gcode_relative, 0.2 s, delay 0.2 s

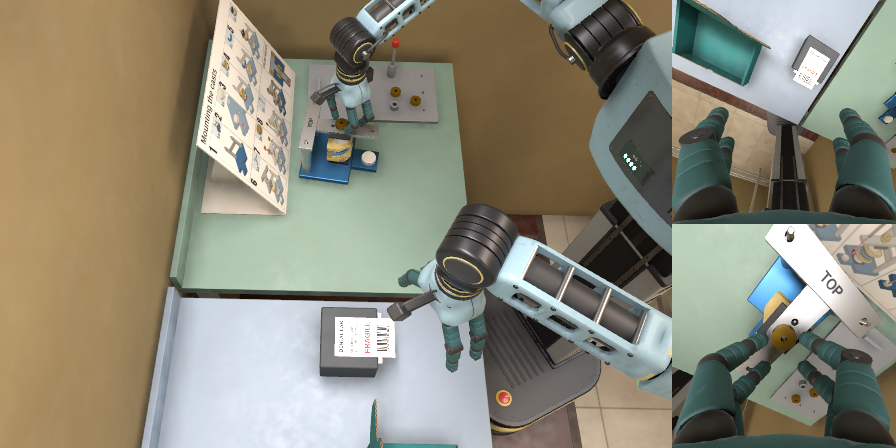R 386 -497 144, 0 1 -100, 14 -99 -1, 31, tips 18 -24 131, 19 24 131, -19 24 131, -19 -23 131. L 519 32 386, 0 0 -100, 0 -100 0, 112, tips 19 66 131, 19 -66 131, -19 -66 131, -19 66 131. Camera 774 197 1139, -22 -42 -88, -90 43 2

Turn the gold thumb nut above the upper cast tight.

T1 G91 G1 X4.8 Y-4.0 Z0.0 A0.1 B0.1 C19.3 S31.0
